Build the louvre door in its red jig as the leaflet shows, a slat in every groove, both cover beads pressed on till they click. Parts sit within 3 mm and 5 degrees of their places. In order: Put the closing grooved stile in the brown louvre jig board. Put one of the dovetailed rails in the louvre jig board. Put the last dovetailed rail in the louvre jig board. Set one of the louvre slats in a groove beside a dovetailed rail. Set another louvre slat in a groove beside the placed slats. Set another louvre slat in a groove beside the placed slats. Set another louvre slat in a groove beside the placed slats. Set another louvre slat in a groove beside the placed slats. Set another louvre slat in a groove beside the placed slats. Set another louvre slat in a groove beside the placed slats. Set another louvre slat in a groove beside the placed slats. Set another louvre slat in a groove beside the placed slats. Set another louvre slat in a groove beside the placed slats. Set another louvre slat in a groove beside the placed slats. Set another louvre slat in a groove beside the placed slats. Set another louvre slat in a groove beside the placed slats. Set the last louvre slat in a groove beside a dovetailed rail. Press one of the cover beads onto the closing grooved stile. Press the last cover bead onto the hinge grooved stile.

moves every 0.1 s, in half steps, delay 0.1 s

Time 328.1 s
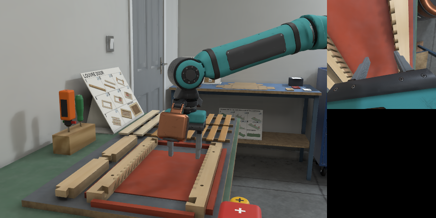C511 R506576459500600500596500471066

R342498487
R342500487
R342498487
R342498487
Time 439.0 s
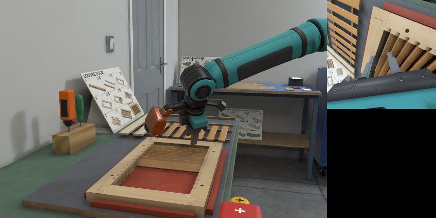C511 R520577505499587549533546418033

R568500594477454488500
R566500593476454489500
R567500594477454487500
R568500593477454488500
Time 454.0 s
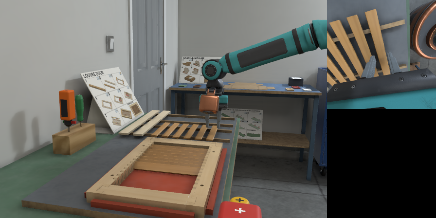C511 R547582561500600499596500472033

R501524498
R501536498
R501536498
R501526498
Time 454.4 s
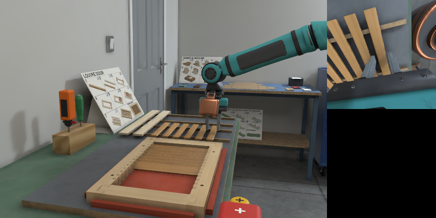C511 R547586561501600500596500472033

R501514498
hold
hold
hold
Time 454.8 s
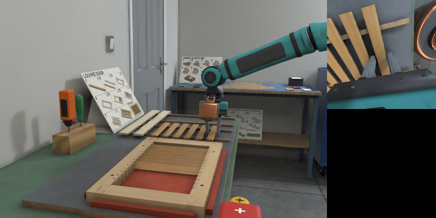C511 R547589560501600500596500472033

R502498499500500500467
hold
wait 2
R501494498
R501472496501500502500
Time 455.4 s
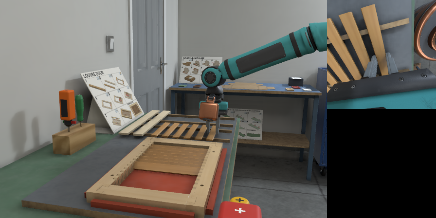C511 R547589561501600500596499472025

R497450490502502501500
R485442469507514504500
R468448443514526506500
R456464419520536511500
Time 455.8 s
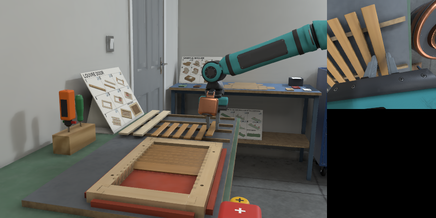C511 R546583559500600502595501469025

R449478408522540514500
R448486403523542514500
R446492399522544514500
R446494399524544515500
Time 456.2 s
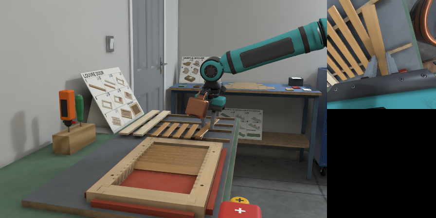C511 R538579545496599514586511450025

R446494400523544514500
R446494401523544516500
R447494399524544514500
R448494400523544514500
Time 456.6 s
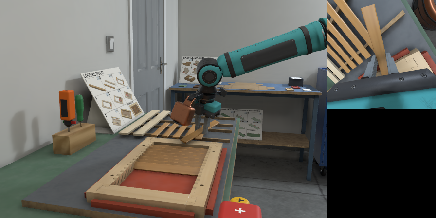C511 R530579530494596528571524434025

R448494400524544513500
R448494400523544513500
R448494400523544513500
R450494399522544514500
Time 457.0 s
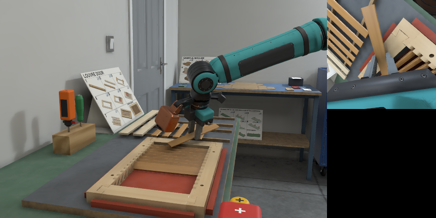C511 R522578516496591541552537423025

R450494401525544514500
R451494401524544514500
R451494400525546512500
R452494399523546512500
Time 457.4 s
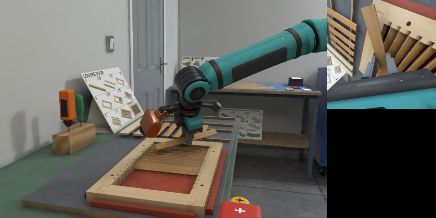C511 R514577500501585552530549419025

R451492398523546512500
R451492399523544513500
R451494400524544513500
R455498403525542511500
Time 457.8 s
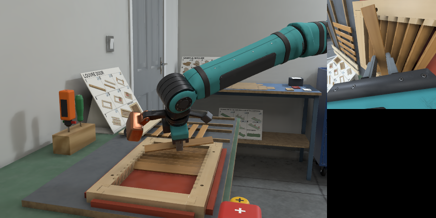C511 R506577485509579561507561421025

R456504407523540512500
R466518424518534508500
R474528444513526507500
R485526468
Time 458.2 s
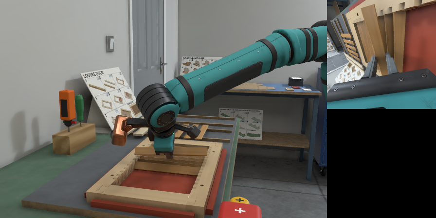C511 R500578471518572567488569429025

R495514485505508503500
R499504494
hold
hold
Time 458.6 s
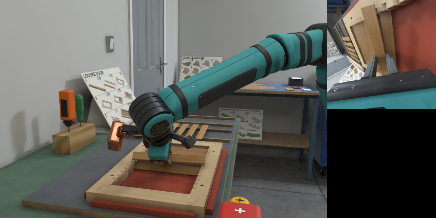C511 R498581468520571568483571431025

hold
R502498501
hold
R503498503
R503498505
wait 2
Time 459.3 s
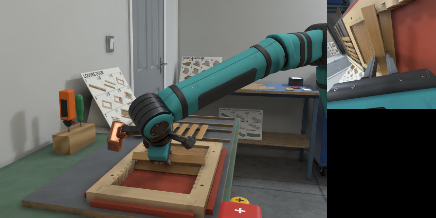C511 R498581468520571568483571431025

R502496501
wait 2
R500500498498500500500
R499504494
R498506490
